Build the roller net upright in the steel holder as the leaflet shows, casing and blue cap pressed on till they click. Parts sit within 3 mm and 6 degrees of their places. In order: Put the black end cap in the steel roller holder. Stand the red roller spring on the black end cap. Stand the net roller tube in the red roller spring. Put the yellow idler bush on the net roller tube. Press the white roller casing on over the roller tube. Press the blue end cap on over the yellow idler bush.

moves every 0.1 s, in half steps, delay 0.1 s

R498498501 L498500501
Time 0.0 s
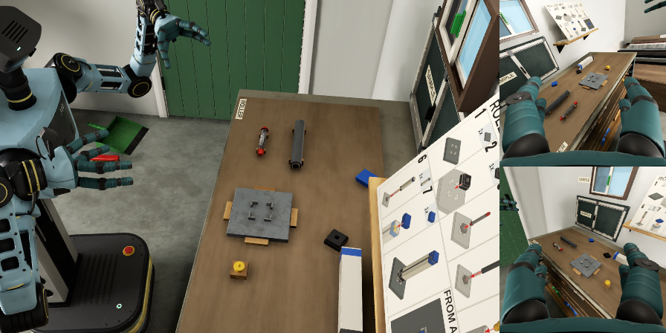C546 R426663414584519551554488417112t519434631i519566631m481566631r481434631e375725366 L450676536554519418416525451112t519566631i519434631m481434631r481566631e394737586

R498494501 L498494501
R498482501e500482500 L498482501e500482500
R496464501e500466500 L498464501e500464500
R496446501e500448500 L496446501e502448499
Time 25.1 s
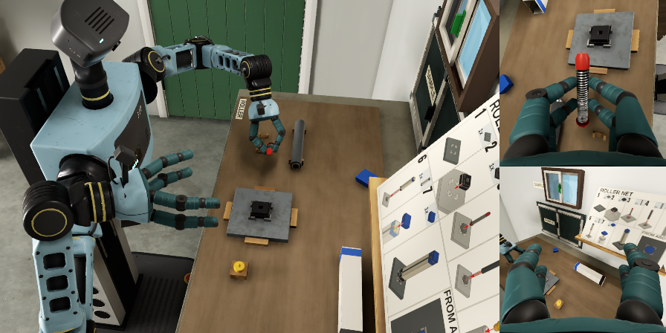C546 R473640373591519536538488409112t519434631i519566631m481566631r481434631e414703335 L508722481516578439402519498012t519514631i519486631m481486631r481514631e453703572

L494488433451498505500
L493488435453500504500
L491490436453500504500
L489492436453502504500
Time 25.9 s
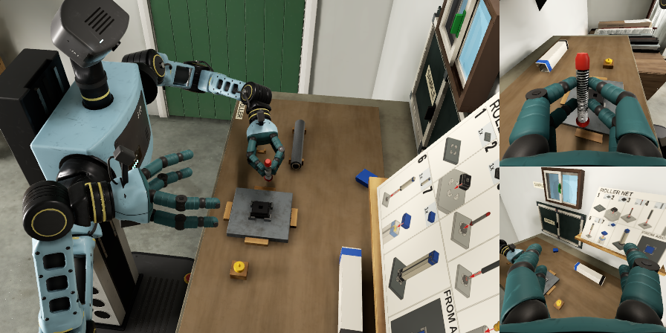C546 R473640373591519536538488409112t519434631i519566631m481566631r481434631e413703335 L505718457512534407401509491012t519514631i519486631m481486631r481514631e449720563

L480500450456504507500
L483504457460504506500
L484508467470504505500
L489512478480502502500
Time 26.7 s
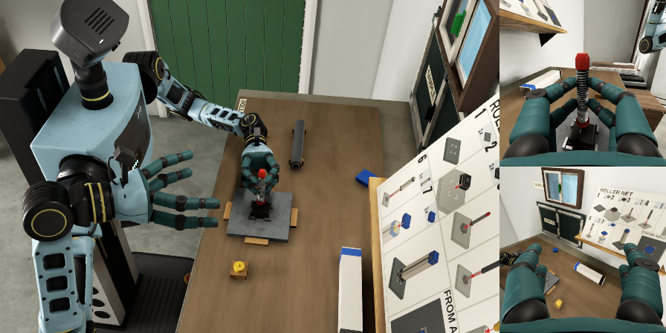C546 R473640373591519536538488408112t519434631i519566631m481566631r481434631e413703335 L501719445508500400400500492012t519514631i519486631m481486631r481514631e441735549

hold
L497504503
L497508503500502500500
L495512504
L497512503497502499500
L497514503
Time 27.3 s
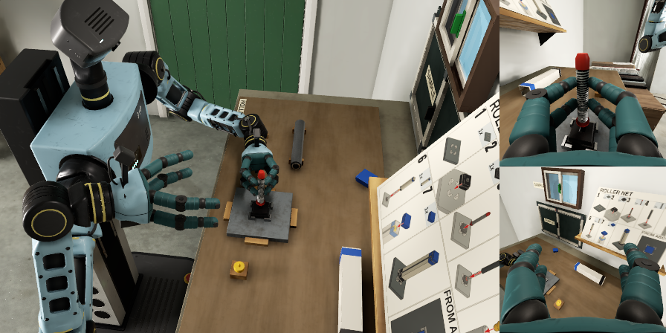C546 R473640373591519536538488409112t519434631i519566631m481566631r481434631e413703335 L501720445507500400400500493012t519514631i519486631m481486631r481514631e441736549

L499514503
L499512503
L499512503
L498512501
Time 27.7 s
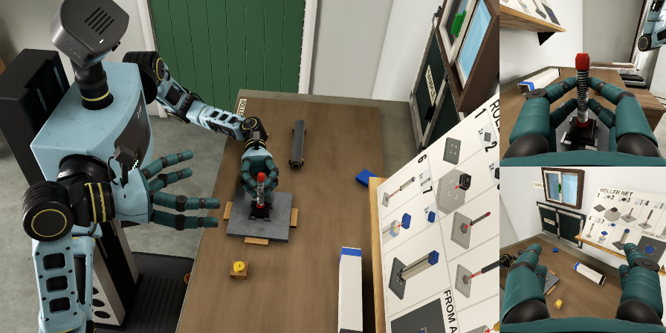C546 R473640373591519536538488409112t519434631i519566631m481566631r481434631e413703335 L501723445507499400400501493012t519514631i519486631m481486631r481514631e439737548

L498512501
L498510501
L499508503
hold
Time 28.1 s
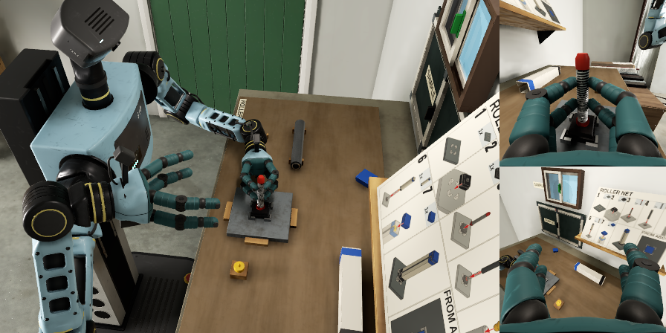C546 R473640373591519536538488409112t519434631i519566631m481566631r481434631e413703335 L501725445507499400400501493012t519514631i519486631m481486631r481514631e438737548

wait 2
Lt500493497i500511495m500511495r500489495
Lt499500500i500499500m500501500r500501500
Lt500502500i500498500m500498500r500502500
Lt500504500i500496500m500496500r500504500
L498500501t500511500i500490500m500490500r500510500
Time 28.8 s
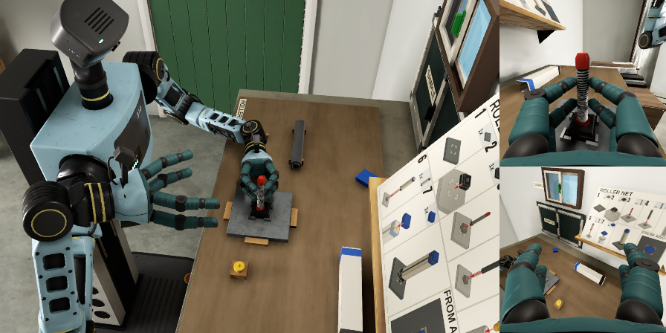C546 R473640373591519536538488409112t519434631i519566631m481566631r481434631e413703335 L501725445507499400400501493016t518516631i519483631m481484631r481516631e438737548

Lt500515500i500486500m500486500r500514500
Lt500511500i500490500m500489500r500511500
hold
Lt500501500i500498500
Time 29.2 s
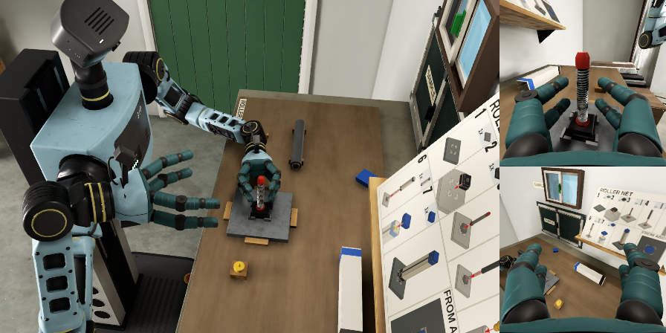C546 R473640373591519536538488408112t519434631i519566631m481566631r481434631e413703335 L501725445507499400400501493042t518529631i519472631m481472631r481528631e438737548

hold
L497498511
L496498528
L494500542502500499500
L496500547506500498500
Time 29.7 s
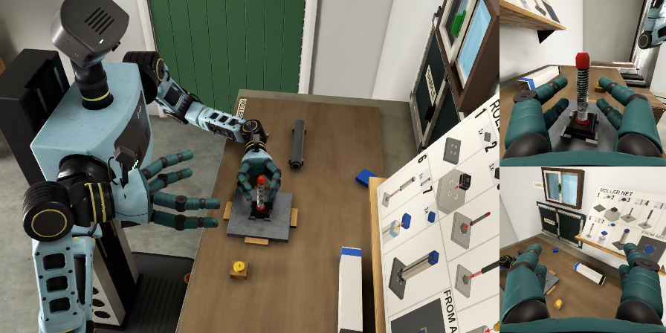C546 R473640373591519536538488408112t519434631i519566631m481566631r481434631e413703335 L501725446507499400400501493043t518530631i519471631m481470631r481530631e437737549

L498498549514498498500
L507496548524496495500
L512494551533494492500
L517494553539492492500
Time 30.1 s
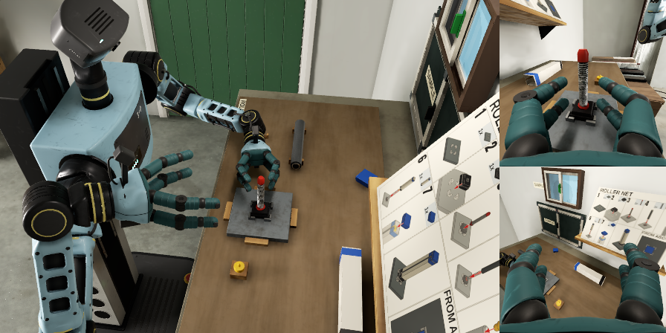C546 R473640373591519536538488409112t519434631i519566631m481566631r481434631e413703335 L501725455508506401400503492043t518530631i519471631m481470631r481530631e436733555

L522494556543492491500
L525496559545494490500
L527494561545494490500
L527496561546494492500
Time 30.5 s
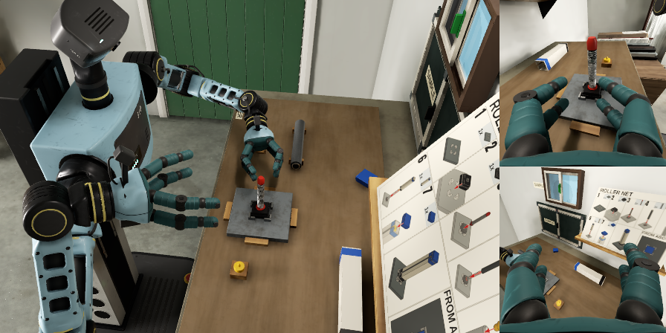C546 R473640373591519536538488409112t519434631i519566631m481566631r481434631e413703335 L504725464513530405401510489043t518530631i519471631m481470631r481530631e440722566

L527496559546496492500
L528498558546496492500
L528498558546496494500
L530498558546498494500
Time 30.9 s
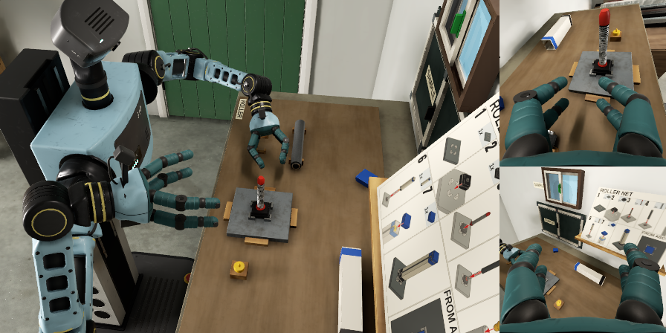C546 R473640373591519536538488409112t519434631i519566631m481566631r481434631e413703335 L510725475518553417402518491043t518530631i519471631m481470631r481530631e445711572

L528498558548498493500
L530500556548500493500
L530500556547498496500
L529502554547500496500
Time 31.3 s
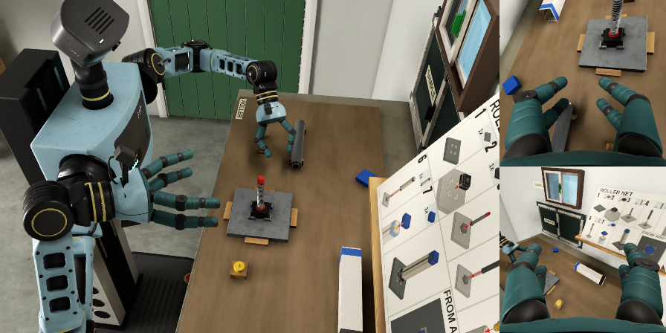C546 R473640373591519536538488408112t519434631i519566631m481566631r481434631e413703335 L515726485521573436403524496043t518530631i519471631m481470631r481530631e451705572

L529504554547500498500
L529506552547500498500
L530508549547500498500
L529510547547502498500
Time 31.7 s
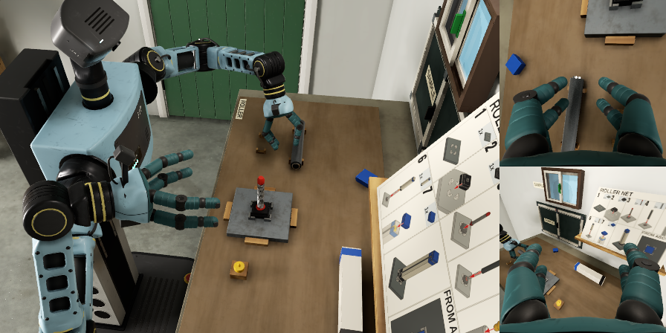C546 R473640373591519536538488408112t519434631i519566631m481566631r481434631e413703335 L521727495523588458403526503043t518530631i519471631m481470631r481530631e457703569

L528514542546502498500
L523518535544502499500
L518520526538502501500
L514520517530502501500
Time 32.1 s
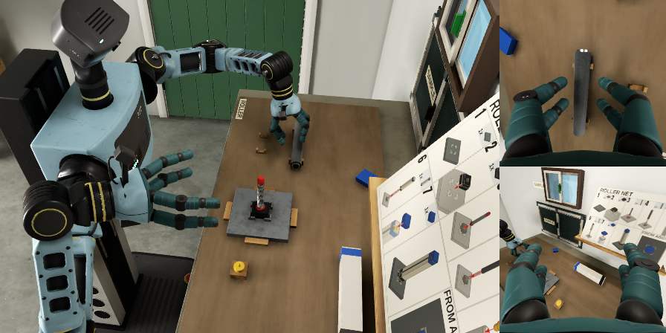C546 R473640373591519536538488408112t519434631i519566631m481566631r481434631e413703335 L526729503523596483404525511043t518530631i519471631m481470631r481530631e464702565

L507516508519500500500
hold
hold
hold
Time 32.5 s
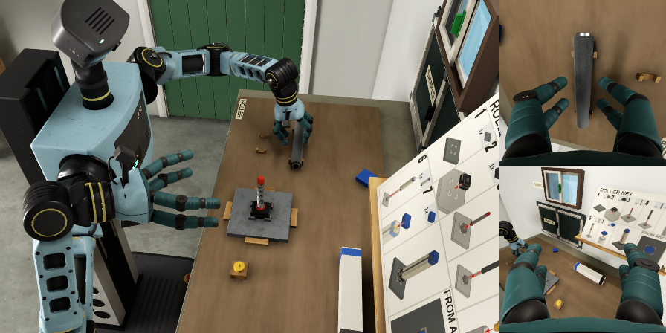C546 R473640373591519536538488408112t519434631i519566631m481566631r481434631e413703335 L528732505523597497404523514043t518530631i519471631m481470631r481530631e467702562

L502516499500502500500
L506532498
L508544500
L508546500
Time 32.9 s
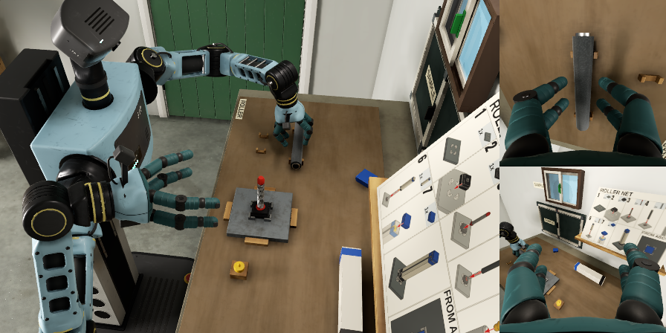C546 R473640373591519536538488409112t519434631i519566631m481566631r481434631e413703335 L529735505523597497404523515043t518530631i519471631m481470631r481530631e467703562

L506538500498500501500
L504528499
L500516500
hold
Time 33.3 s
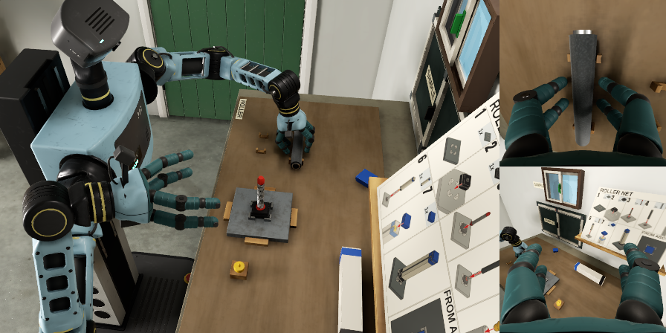C546 R473640373591519536538488409112t519434631i519566631m481566631r481434631e413703335 L530742505522597496404522515043t518530631i519471631m481470631r481530631e466705561

hold
hold
Lt500495500i500505500m500505500r500495500
hold
Lt500495500i500505500m500505500
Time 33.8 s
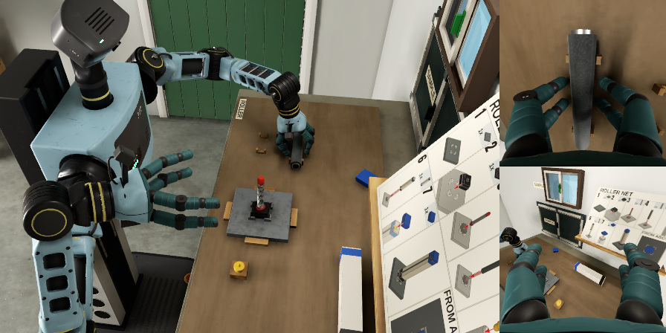C546 R473640373591519536538488409112t519434631i519566631m481566631r481434631e413703335 L530743505522597496404522515041t518529631i519471631m481471631r481529631e466705561

Lt500495500i500505500m500505500r500495500
Lt500495500i500505500m500505500r500495500
Lt500495500i500505500m500505500
Lt500499500i500501500m500505500r500495500
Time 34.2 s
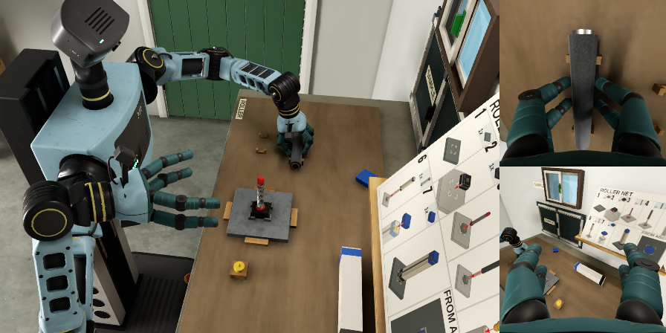C546 R473640373591519536538488409112t519434631i519566631m481566631r481434631e413703335 L530743505522597496404522515029t518522631i519477631m481477631r481523631e466705561

Lt500495498i500507498m500507498r500494498
Lt500487496i500520493m500519493r500482494
Lt500480492i500530486m500530486r500471487
L498496501t500479491i500532484m500532484r500469485
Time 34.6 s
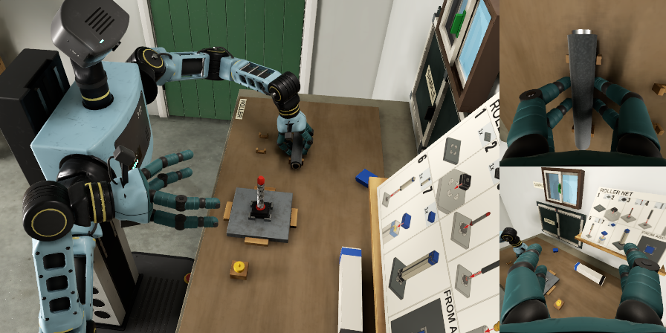C546 R473640373591519536538488409112t519434631i519566631m481566631r481434631e413703335 L530743505522597496404522515026t518520631i519479631m481479631r481521631e466705561

L498480501
L498464501
L497456503496500501500
L491456505491502505500
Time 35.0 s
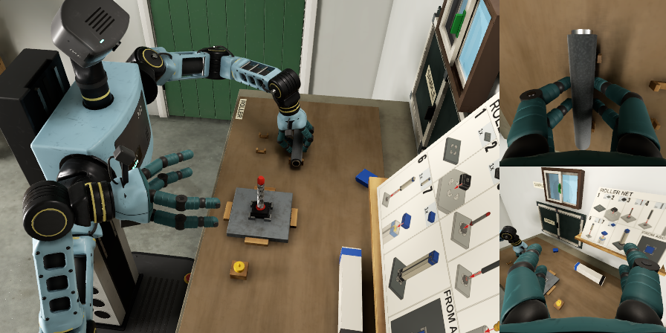C546 R473640373591519536538488409112t519434631i519566631m481566631r481434631e413703335 L530739505522597496404522515024t518520630i519479631m481479631r481520631e467704561

L481456508483504507500
L468454510476506512500
L457450509471508513500
L452446507467510514500
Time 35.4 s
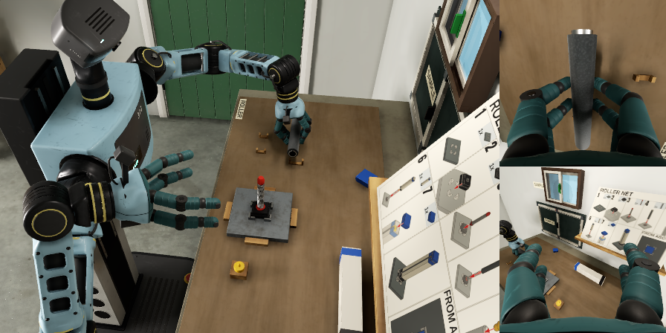C546 R473640373591519536538488409112t519434631i519566631m481566631r481434631e413703335 L527732506517597485403519515024t518520630i519479631m481479631r481520631e465702564

L450444501467510514500e469488528
L450444495465510515500e472490523
L450442488465510515500e475492520
L449440484463510516500
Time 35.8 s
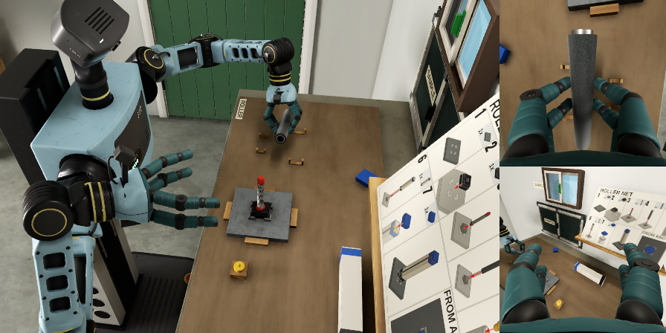C546 R473640373591519536538488409112t519434631i519566631m481566631r481434631e413703335 L518722505508594465403515517024t518520630i519479631m481479631r481520631e460699569

L451436476461510516500
L452434467459510517500
L455434457460510519500
L457434450458512519500
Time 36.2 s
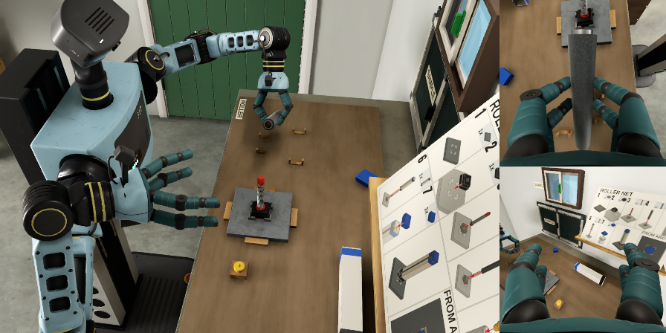C546 R473640373591519536538488409112t519434631i519566631m481566631r481434631e413703335 L510711500497583445403510520024t518520630i519479631m481479631r481520631e456697572

L463434442457512517500
L467434435457512517500
L471436427457510517500
L475436420457510517500
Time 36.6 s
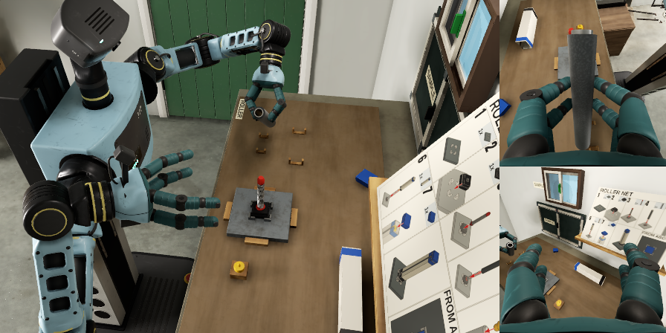C546 R473640373591519536538488409112t519434631i519566631m481566631r481434631e413703335 L503699490485567427403505525024t518520630i519479631m481479631r481520631e458700570

L480438414457510517500
L484440409457512517500
L491444402457512517500
L495446397457510517500
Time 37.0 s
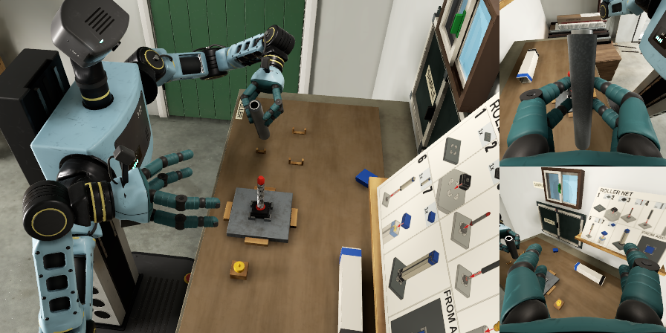C546 R473640373591519536538488408112t519434631i519566631m481566631r481434631e413703335 L500688474473545415405502530024t518520630i519479631m481479631r481520631e464706563

L500452391457510517500
L502456391457508517500
L506466398460508514500
L508478412464506513500
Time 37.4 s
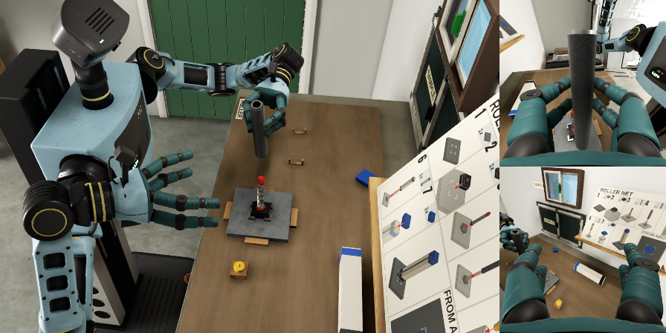C546 R473640373591519536538488408112t519434631i519566631m481566631r481434631e413703335 L500680455464519409407499536024t518520630i519479631m481479631r481520631e472712549

L508490437470506511500
L505500461478504509500
L501504483
hold
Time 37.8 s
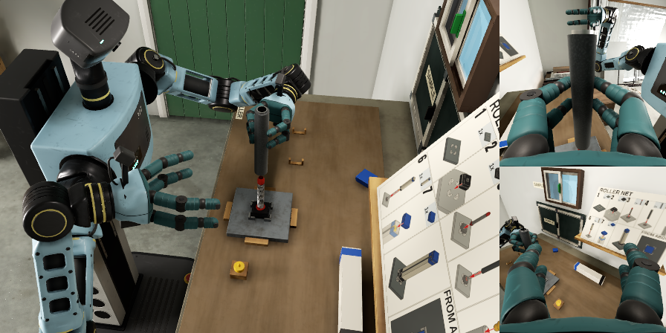C546 R473640373591519536538488408112t519434631i519566631m481566631r481434631e413703335 L501677444460501408408500540024t518520630i519479631m481479631r481520631e474718537

L498500501498498501500
hold
L499500503
L499502503
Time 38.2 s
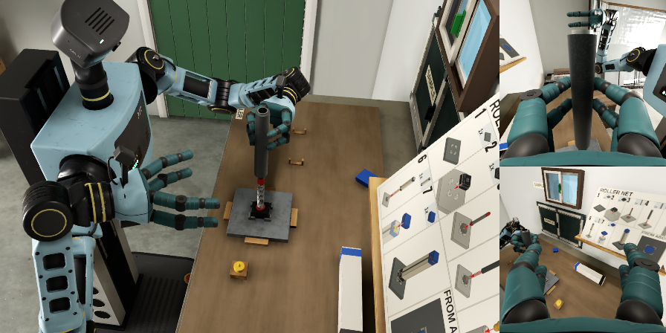C546 R473640373591519536538488408112t519434631i519566631m481566631r481434631e413703335 L501678444461500408408500539024t518520630i519479631m481479631r481520631e474719536

L497510505499500498500
L496520508497500497500
L496532508t500481492
L497540505
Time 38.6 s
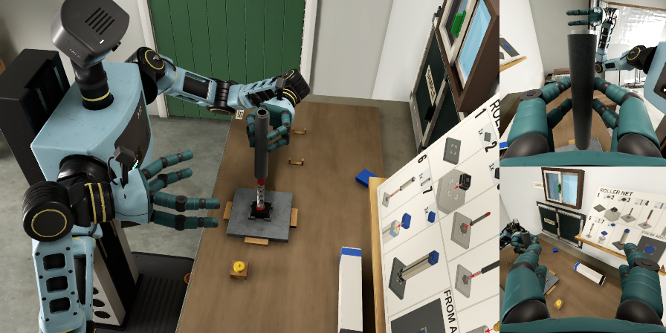C546 R473640373591519536538488409112t519434631i519566631m481566631r481434631e413703335 L501680444461499408408501539024t518520630i519479631m481479631r481520631e473720537

L499556503
L499572503
L498584501
L498586501
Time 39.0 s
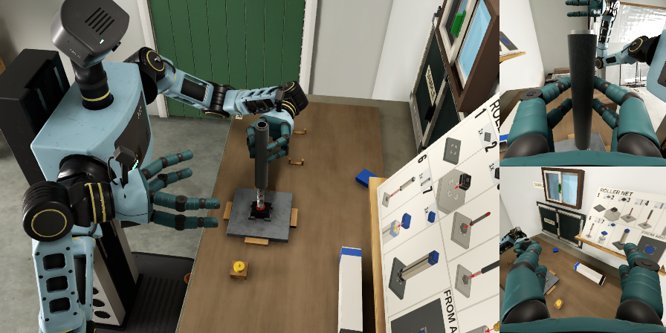C546 R473640373591519536538488409112t519434631i519566631m481566631r481434631e413703335 L501690445461499408408501539025t518520630i519479631m481479631r481520631e469724537

L498584501
L498578501
L496562501
L499542503
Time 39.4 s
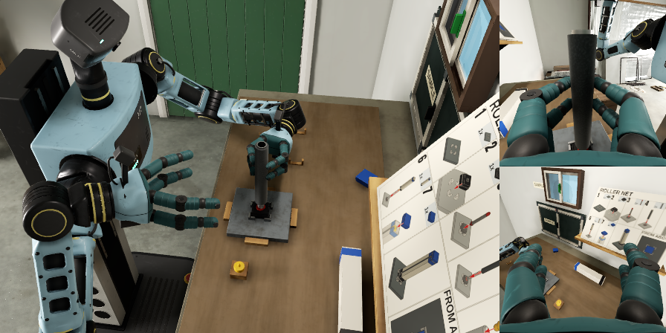C546 R473640373591519536538488409112t519434631i519566631m481566631r481434631e413703335 L501705444461499408408501539025t518520630i519479631m481479631r481520631e464729538

L499522503
L499508503
hold
hold
Lt500490497i500517494m500517494r500484494
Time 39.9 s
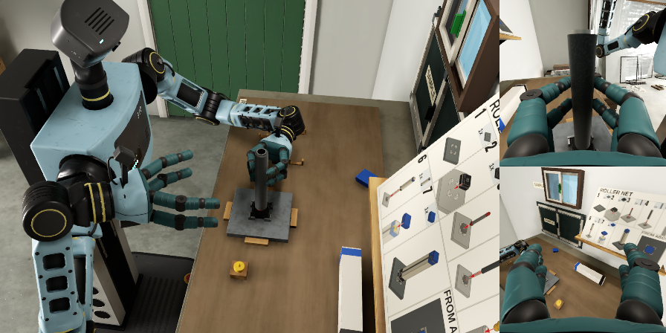C546 R473640373591519536538488408112t519434631i519566631m481566631r481434631e413703335 L501709444461499408408502539025t518520630i519479631m481479631r481520631e462730537

Lt500499500i500499500m500501500r500501500
Lt500502500i500498500m500498500r500502500
Lt500504500i500496500m500496500r500504500
Lt500510500i500491500m500490500r500510500
Lt500511500i500490500m500490500r500510500
Lt500507500i500493500m500493500r500507500
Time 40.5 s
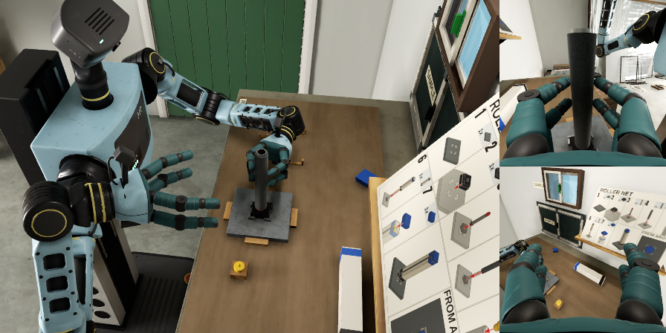C546 R473640373591519536538488408112t519434631i519566631m481566631r481434631e413703335 L501709445461499408408501539035t518525631i519474631m481475631r481525631e462730537

Li500497500
hold
hold
L501500510
L508500525
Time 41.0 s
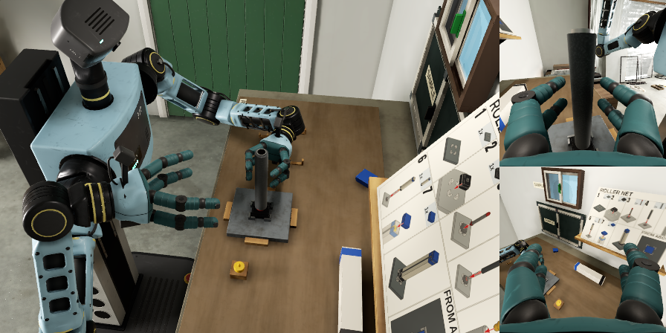C546 R473640373591519536538488408112t519434631i519566631m481566631r481434631e413703335 L501709445461499408408501539048t518532631i519468631m481468631r481532631e462730537

L515498541
L521496554502500499500
L526482557506498500500
L533460553515496502500
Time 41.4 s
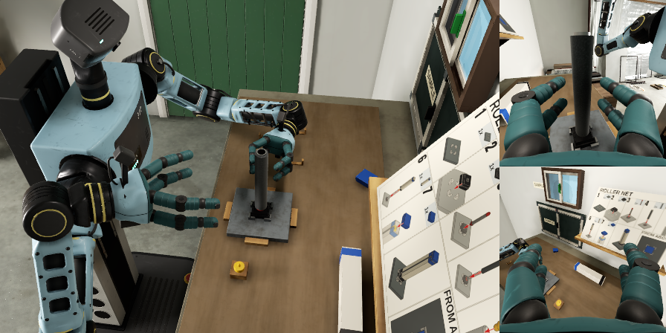C546 R473640373591519536538488409112t519434631i519566631m481566631r481434631e413703335 L504709451461500408408501539048t518532631i519468631m481468631r481532631e462729540

L533434540520492504500
L532414523525490505500
L528404508525488505500
L524400495525488505500
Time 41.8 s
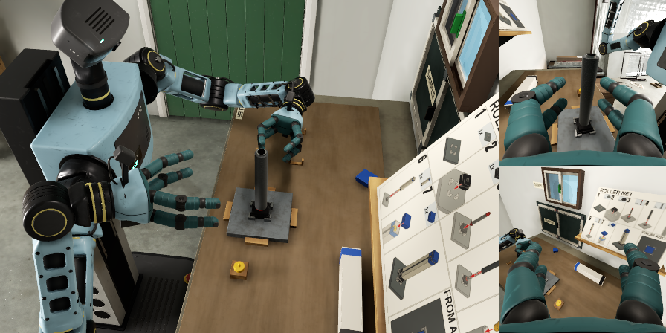C546 R473640373591519536538488409112t519434631i519566631m481566631r481434631e413703335 L510698458465510407406494535048t518532631i519468631m481468631r481532631e467722544

L519402486525488505500
L514404479525486505500
L513408473525484505500
L510410470525484505500
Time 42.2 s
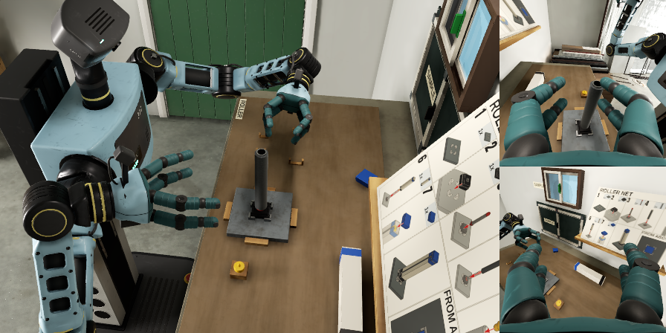C546 R473640373591519536538488408112t519434631i519566631m481566631r481434631e413703335 L514681455471524407404487526048t518532631i519468631m481468631r481532631e476711544

L506416465525482507500
L502420460527482506500
L498430454527480506500
L495438451529478506500
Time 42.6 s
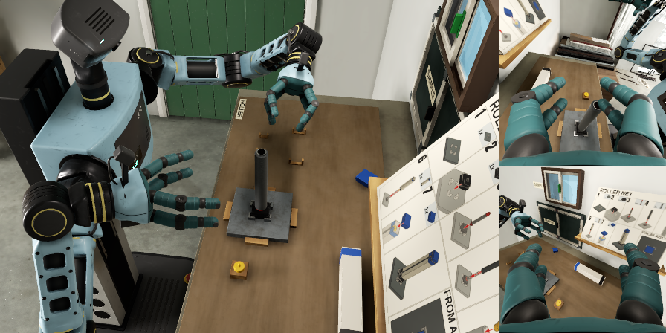C546 R473640373591519536538488408112t519434631i519566631m481566631r481434631e413703335 L516667448479538410403480514048t518532631i519468631m481468631r481532631e484697540

L490450447529476506500
L485462444531474505500
L480478441530474503500
L475492441528472504500
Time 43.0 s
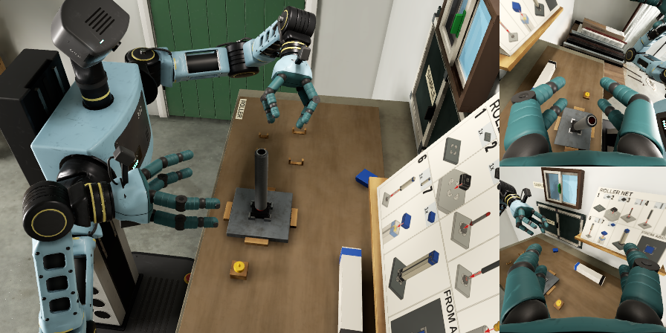C546 R473640373591519536538488408112t519434631i519566631m481566631r481434631e413703335 L515660439490554416403475496048t518532631i519468631m481468631r481532631e489683533

L472508442528472504500
L468522443526472504500
L464538444526472502500
L462550445526474502500
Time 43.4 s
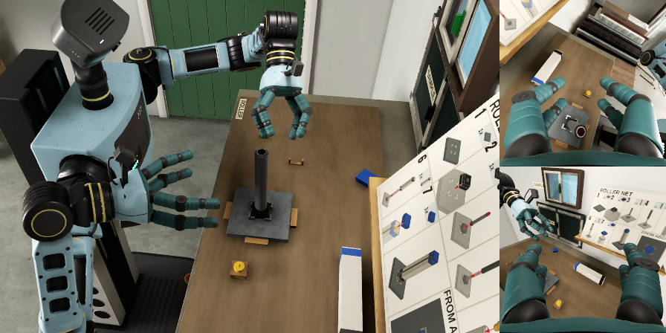C546 R473640373591519536538488408112t519434631i519566631m481566631r481434631e413703335 L510662428501567426406475476048t518532631i519468631m481468631r481532631e490674526

L459562448525474501500
L459572450523474501500
L456582453521474500500
L457592455521474500500
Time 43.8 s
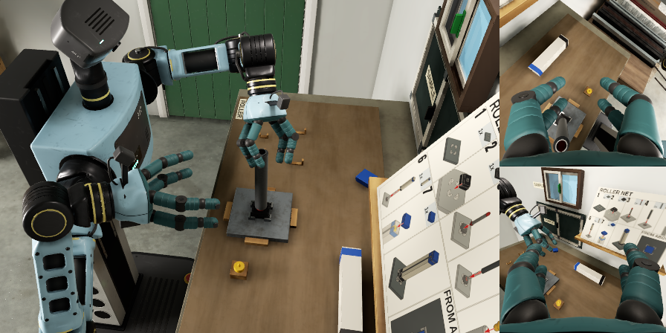C546 R473640373591519536538488408112t519434631i519566631m481566631r481434631e413703335 L504673419512578438412479458048t518532631i519468631m481468631r481532631e490670519

L455600457519474500500
L455608457519474500500
L454614460518476498500
L455616462518476498500
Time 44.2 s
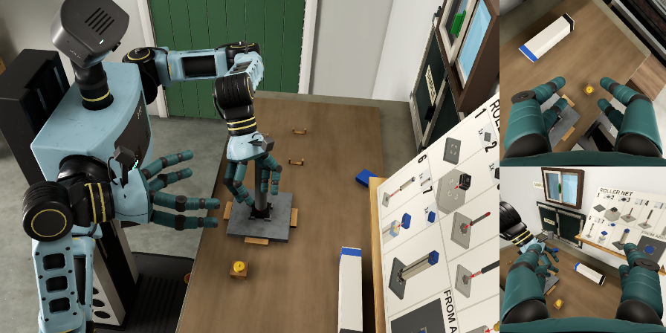C546 R473640373591519536538488408112t519434631i519566631m481566631r481434631e413703335 L497691411520584451420485442048t518532631i519468631m481468631r481532631e490671511

L458620465516478497500
L458622467516478497500
L464618471514478498500
L469612474513480496500
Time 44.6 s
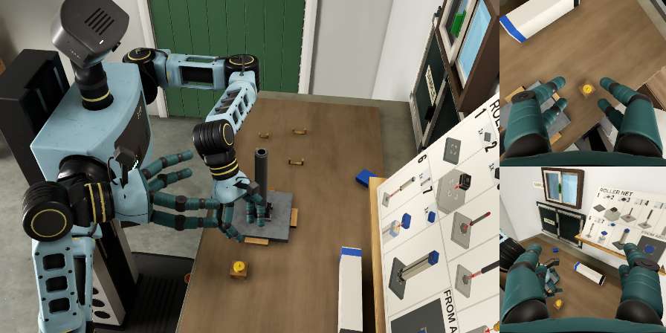C546 R473640373591519536538488408112t519434631i519566631m481566631r481434631e413703335 L490713405528589463428493430048t518532631i519468631m481468631r481532631e489675501

L479594479511482496500
L487574485510486497500
L495546491506490498500
L497524497
